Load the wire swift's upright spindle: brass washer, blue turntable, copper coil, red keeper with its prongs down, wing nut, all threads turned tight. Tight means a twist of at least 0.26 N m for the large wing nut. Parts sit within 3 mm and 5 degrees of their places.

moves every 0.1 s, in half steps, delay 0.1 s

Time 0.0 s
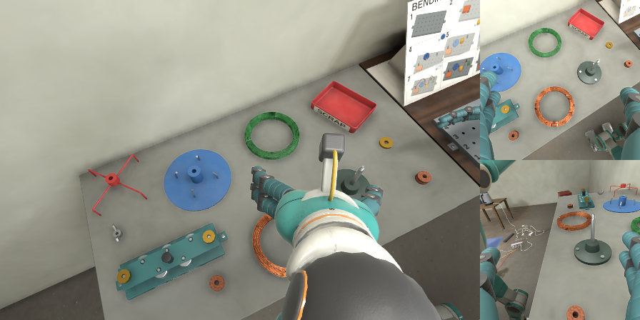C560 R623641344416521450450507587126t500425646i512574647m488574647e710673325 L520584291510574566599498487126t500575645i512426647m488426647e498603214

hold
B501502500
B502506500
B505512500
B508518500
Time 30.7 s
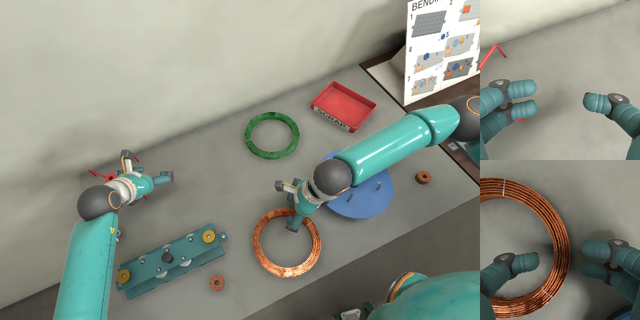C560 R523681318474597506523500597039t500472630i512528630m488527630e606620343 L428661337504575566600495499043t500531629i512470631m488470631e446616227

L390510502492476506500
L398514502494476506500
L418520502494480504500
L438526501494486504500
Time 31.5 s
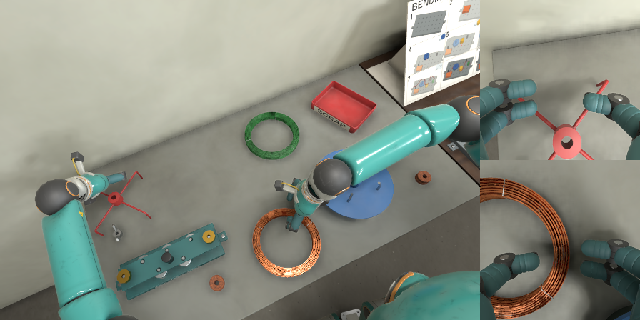C560 R522681318474597506523500597039t500472630i512528630m488527630e606620343 L395668337486580558597500524043t500531629i512470631m488470631e446628242

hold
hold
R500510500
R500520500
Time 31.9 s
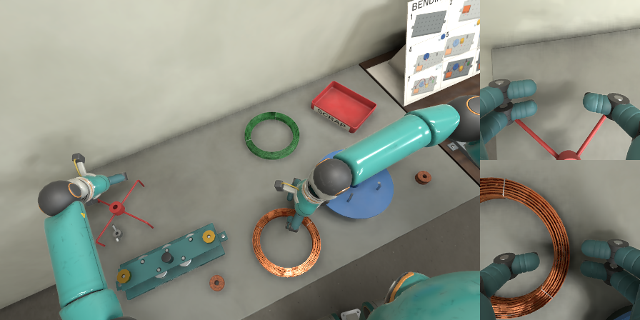C560 R522682318474596506523500597039t500472630i512528630m488527630e606620343 L395669337485580558597500524043t500531629i512470631m488470631e446629242

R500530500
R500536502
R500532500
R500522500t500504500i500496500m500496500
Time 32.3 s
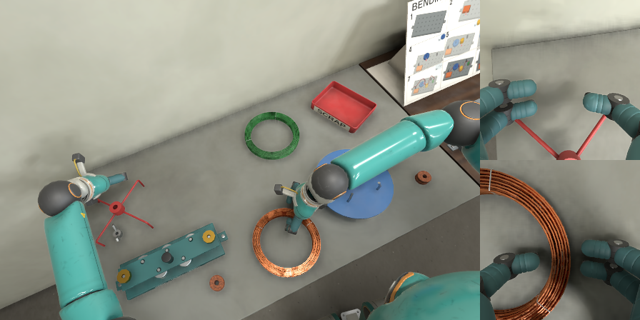C560 R523688318475597506523500597039t500472630i512528630m488527630e606623343 L395669337485580558597500524043t500531629i512470631m488470631e446629242

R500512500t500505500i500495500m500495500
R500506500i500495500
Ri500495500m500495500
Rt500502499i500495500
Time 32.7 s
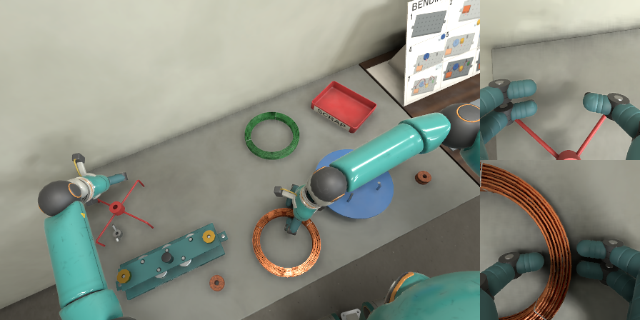C560 R522690318474596506523500597030t500476630i512523630m488523630e606625343 L395669337485580558597500524043t500531629i512470631m488470631e446629242

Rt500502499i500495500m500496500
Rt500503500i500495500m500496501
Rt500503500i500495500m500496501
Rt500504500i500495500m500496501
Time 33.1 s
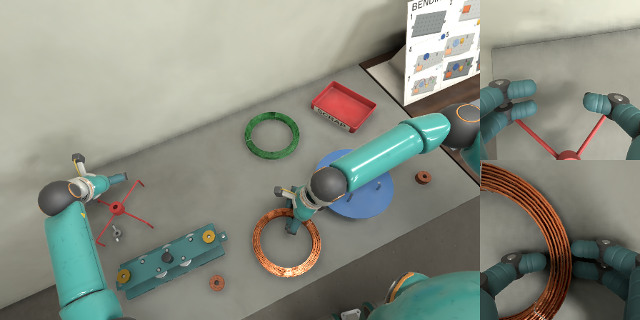C560 R523691318474597506523500597022t500479629i512517630m488518630e606626343 L395669337485580558597500524043t500531629i512470631m488470631e446629242

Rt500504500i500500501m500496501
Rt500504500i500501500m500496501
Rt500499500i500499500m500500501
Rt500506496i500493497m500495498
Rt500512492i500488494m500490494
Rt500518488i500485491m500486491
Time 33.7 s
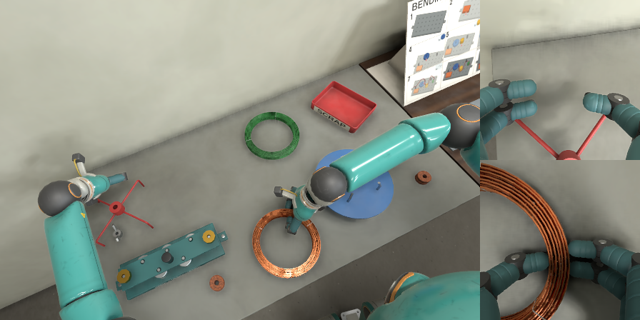C560 R523690318475597506523500597016t500482629i512515631m488515630e606625343 L395669337485580558597500524043t500531629i512470631m488470631e446629242

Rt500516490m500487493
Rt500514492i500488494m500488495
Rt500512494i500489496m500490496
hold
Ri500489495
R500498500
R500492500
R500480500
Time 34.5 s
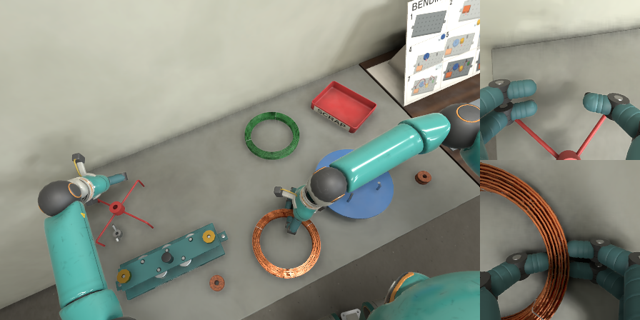C560 R523691318474597506523500597014t500483629i512513630m488514630e606626343 L395669337485580558597500524043t500531629i512470631m488470631e446629242

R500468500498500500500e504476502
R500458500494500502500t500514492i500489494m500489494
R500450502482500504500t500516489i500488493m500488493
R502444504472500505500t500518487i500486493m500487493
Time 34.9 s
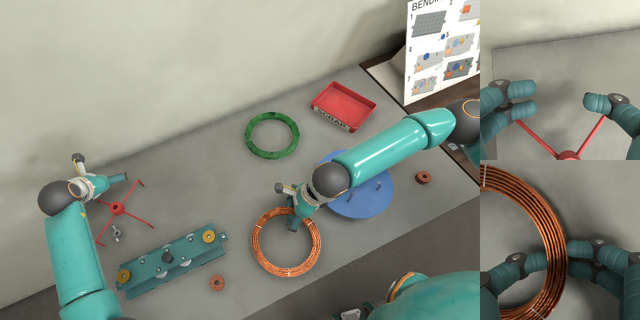C560 R522685318474596504523502597015t500482631i512513630m488513630e607622343 L395669337485580558597500524043t500531629i512470631m488470631e446628242

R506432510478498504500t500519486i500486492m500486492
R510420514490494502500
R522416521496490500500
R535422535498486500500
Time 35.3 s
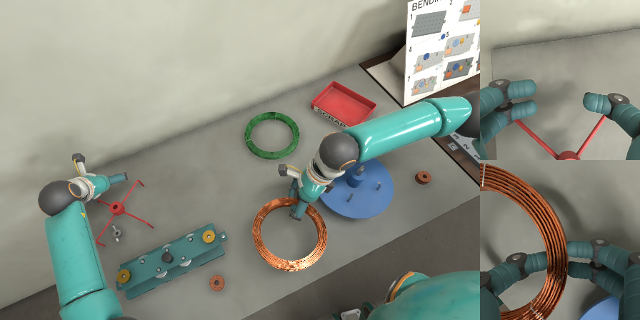C560 R524670319471595491520515597014t500482630i512513630m488513630e612618345 L395669337485580558597500524043t500531629i512470631m488470631e446629242

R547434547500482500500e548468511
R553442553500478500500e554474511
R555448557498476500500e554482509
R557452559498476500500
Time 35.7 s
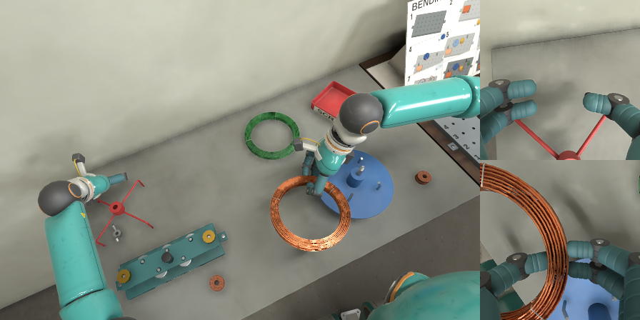C560 R533656328473595488508515599014t500483630i512513630m488514630e622612347 L395669337485580558597500524043t500531629i512470631m488470631e446629242

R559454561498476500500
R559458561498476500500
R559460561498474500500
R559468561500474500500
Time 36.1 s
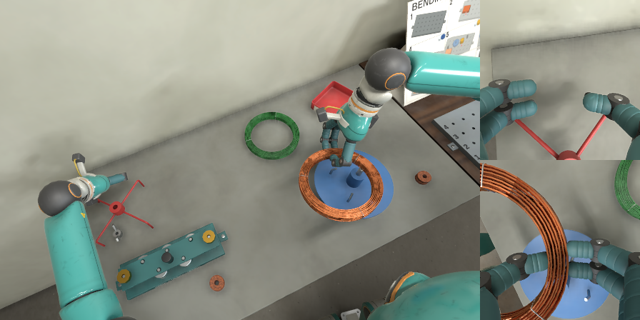C560 R546646341475595483490515598014t500483630i512513630m488514630e633609349 L395669337485580558597500524043t500531629i512470631m488470631e446629242

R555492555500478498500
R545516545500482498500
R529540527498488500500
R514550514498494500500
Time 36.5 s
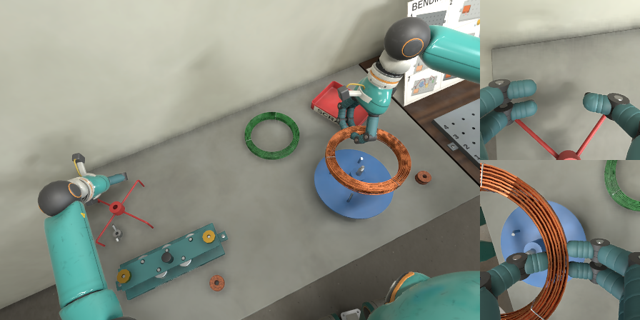C560 R557644353479595479473515595014t500483629i512513630m488514630e639610349 L395669337485580558597500524043t500531629i512470631m488470631e446629242

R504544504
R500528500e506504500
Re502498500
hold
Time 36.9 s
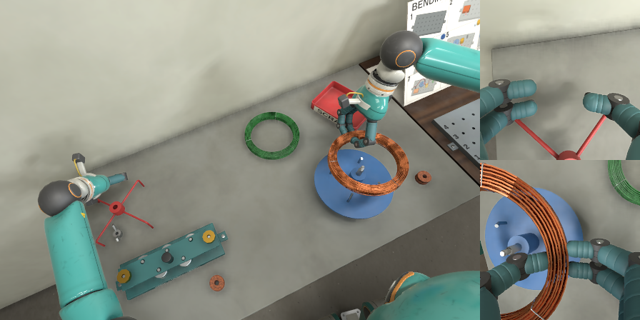C560 R559653355479595478471515594014t500483629i512513630m488514630e642615349 L395669337485580558597500524043t500531629i512470631m488470631e446629242

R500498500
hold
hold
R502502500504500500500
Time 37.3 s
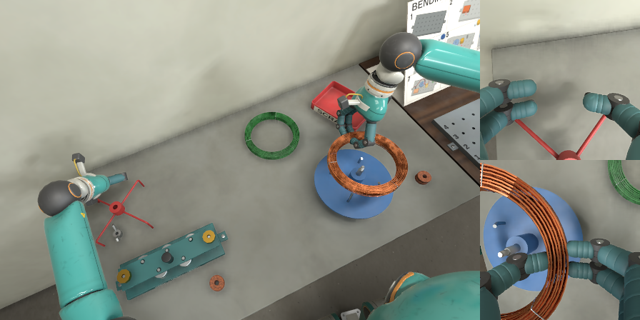C560 R559653355479595478471515594014t500483629i512513630m488514630e642615349 L395669337485580558597500524043t500531629i512470631m488470631e446629242

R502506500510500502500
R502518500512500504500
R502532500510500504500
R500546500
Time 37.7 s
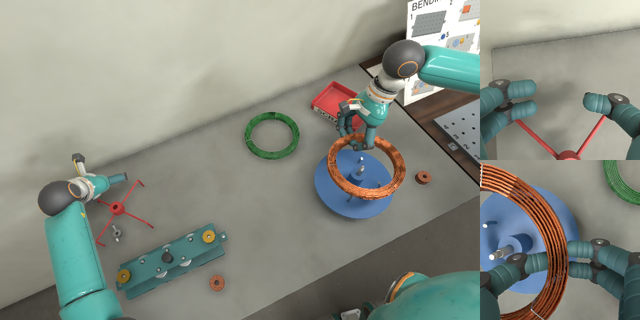C560 R559656355477596486471507595014t500483629i512513630m488514630e644615349 L395669337485580558597500524043t500531629i512470631m488470631e446629242

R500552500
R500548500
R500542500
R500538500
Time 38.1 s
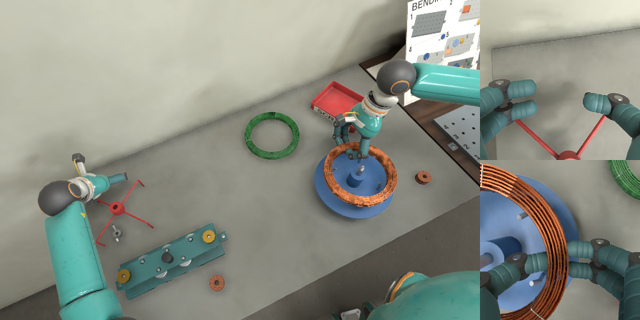C560 R559667355477596487471506595014t500483629i512513630m488514630e646621350 L395669337485580558597500524043t500531629i512470631m488470631e446629242

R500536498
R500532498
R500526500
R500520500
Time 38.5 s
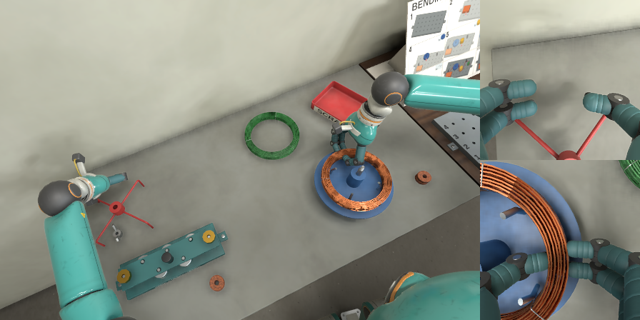C560 R559674355477596487471506595014t500483629i512513630m488514630e646625349 L395669337485580558597500524043t500531629i512470631m488470631e446629242

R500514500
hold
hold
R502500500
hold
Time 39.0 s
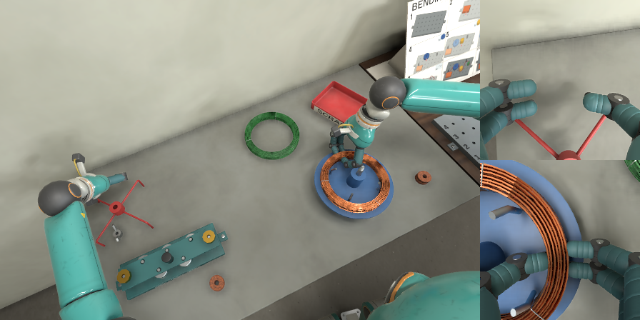C560 R559677355477596487471506595014t500483629i512513630m488514630e646627349 L395669337485580558597500524043t500531629i512470631m488470631e446629242

R500502500500500500500t500514491i500489495m500489495
R500502500500498500500t500505497i500496498m500496498 L502500498500494500500
R498500498t500499500i500501500m500501500 L504498494500486500500
Rt500498500i500502500m500502500 L508498488500474500500
Rt500497499i500503500m500504500 L512496486500460500500
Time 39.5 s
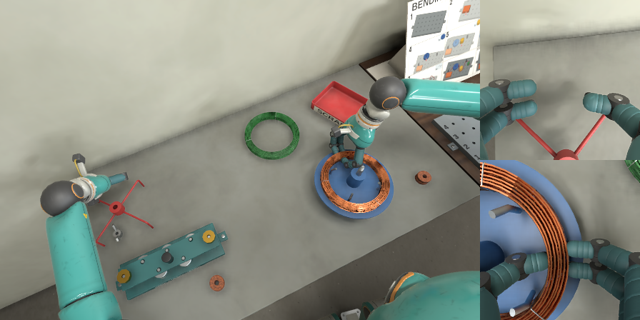C560 R559677355477596487470505595015t500482630i512514631m488514630e646627349 L395669336483580557596500529043t500531629i512470631m488470631e446628240

Rt500496499i500504500m500504500 L516494480500448500500
R500498498t500488500i500513500m500513501 L515494476500442500500
R500498498498500498500t500487500i500511500m500515501 L515492476500438500500
R500498498494500496500t500488501m500514501 L517492478502436498500
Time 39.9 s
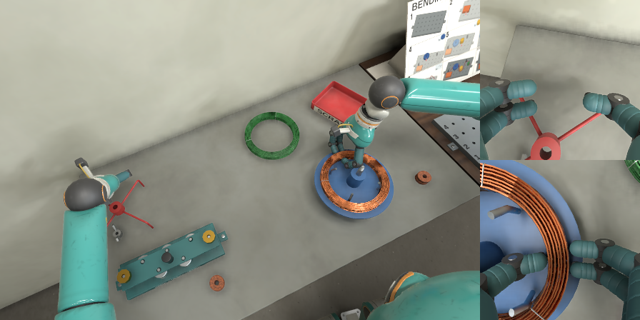C560 R559677355477596486470506595025t500477629i512519631m488519630e646627349 L398668332464580547580500560043t500531629i512470631m488470631e446621234

R500498498488500494500t500491500m500505500e488494500 L515492478502436498500
R500496496486500494500m500499500 L515494478500436500500
R498490498488500496500t500497500 L516494480500436500500
R498484498490500496500t500499500 L516496480500436500500
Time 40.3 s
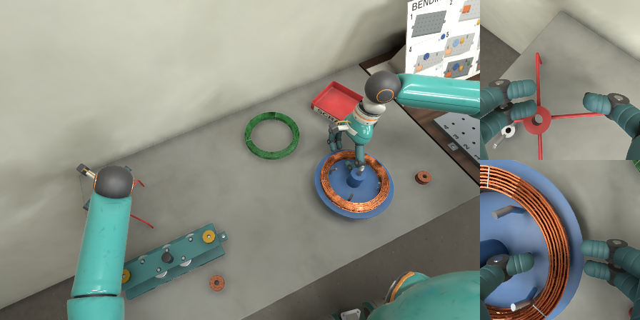C560 R559676355480596479470515594046t500466629i512527631m488530630e643626350 L401667326447581526544500590043t500531629i512470631m488470631e446622238

R500470500t500501501 L515496478500436500500
R500460500t500504500m500499500 L514502478500438500500
R504448506502502504500t500504500 L512506482500446500500
R508436516502506510500t500504500 L510510486500456500500
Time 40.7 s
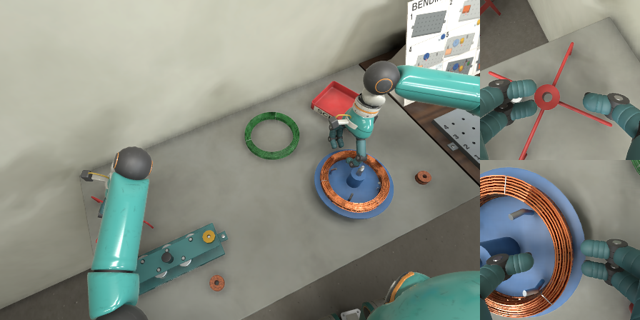C560 R559670355482595474470520593044t500467630i512527631m488528630e641624350 L404666321441581500498499600043t500531629i512470631m488470631e447627247

R517424530502512520500t500503500 L506514490500472500500
R523414541503518528500 L502516496500488500500
R529410551505522536500e574476488 L502512498
R531406557507524540500
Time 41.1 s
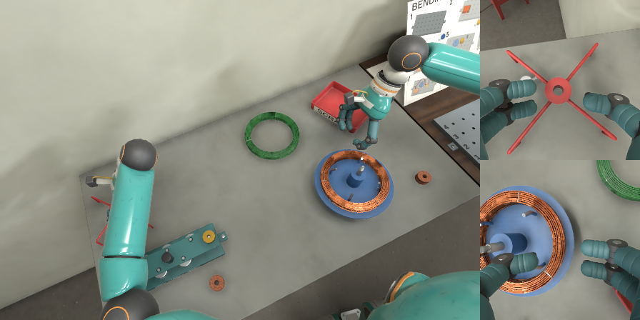C560 R562654361467592478476514596040t500471630i512527631m488528630e650619349 L406669319443581487476499597043t500531629i512470631m488470631e448630253

R533406561507524542500
R533410561505524544500
R531416559505524542500
R529422553505522538500
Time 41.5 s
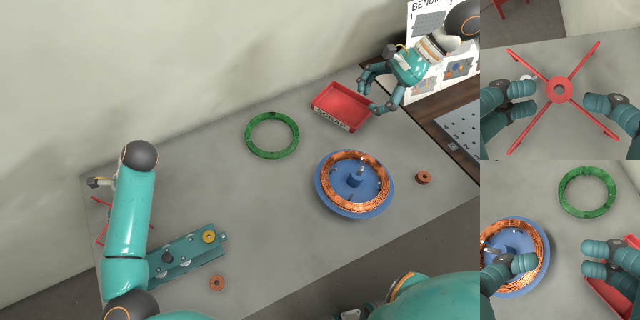C560 R568634374438578491490504599040t500471630i512527631m488528630e665616345 L406670318443581487476499597043t500531629i512470631m488470631e448630252

R523436543505518530500
R517450534503514524500
R510466522502510516500
R506482514502506510500
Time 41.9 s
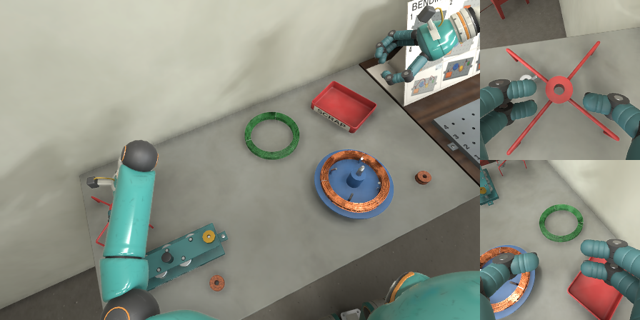C560 R573619384421561503504501600040t500471630i512527631m488528630e673617342 L406670318443581487476499597043t500531629i512470631m488470631e448630252

R502492506e508492496
Re504492498
R500498500500502500500
hold
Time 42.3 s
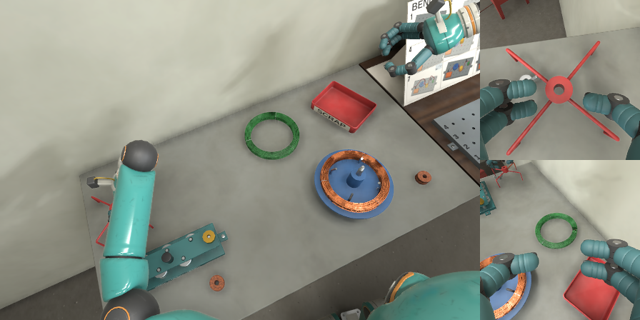C560 R574616385418557505506500600040t500471630i512527631m488528630e675616341 L406670318443581487476499597043t500531629i512470631m488470631e448630252

hold
L494510498
L488518498
L486528496
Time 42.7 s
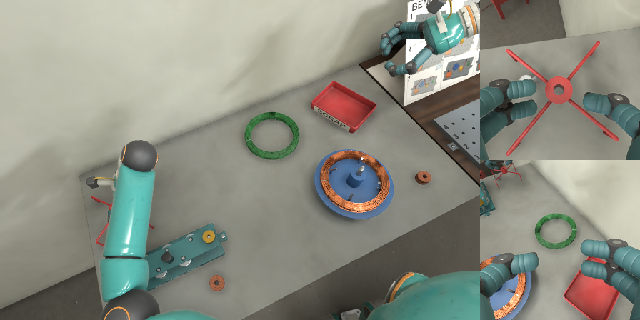C560 R574616385418557506507500600040t500471630i512527631m488528630e675616341 L405670318443581487476499597043t500531629i512470631m488470631e448630252

L484534496
L488532498
L496524498t500495500i500504500m500505500
L500514500t500494500i500505500
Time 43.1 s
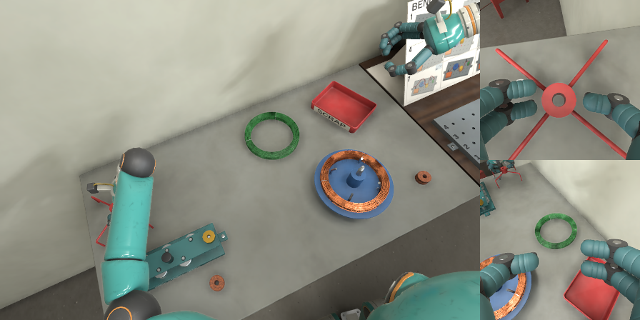C560 R574616385418557506507500600040t500471630i512527631m488528630e675616341 L402677318443581487476499597043t500531629i512470631m488470631e448633252

Li500505500m500505500
L500502500500498500500t500497500i500505500m500505500
Lt500498500i500505500m500505500
Lt500498500i500505500m500505500
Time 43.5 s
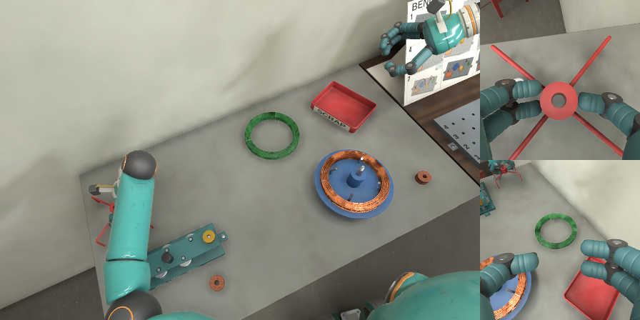C560 R574616385418557506507500600040t500471630i512527631m488528630e675616341 L402679318443581487476499597032t500525629i512476631m488476631e448634252

Lt500498500i500505500m500505500
Lt500502500i500505500m500500499
Lt500500499i500501499m500502499
Lt500495497i500503498m500504498
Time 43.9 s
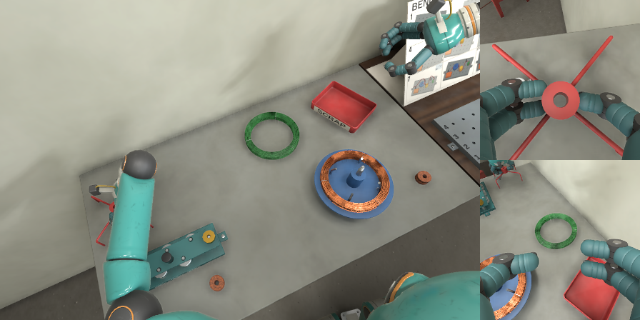C560 R574616385418557506507500600040t500471630i512527631m488528630e675616341 L402679318443581486475499597028t500525630i512481631m488479631e448634252

Lt500491496i500505497m500507497
L500498500t500494498i500503498m500505498
L500490500t500494498m500506498
L500476500i500504498
L506456500500502500500t500492497i500506498m500508497
L516440502500506500500
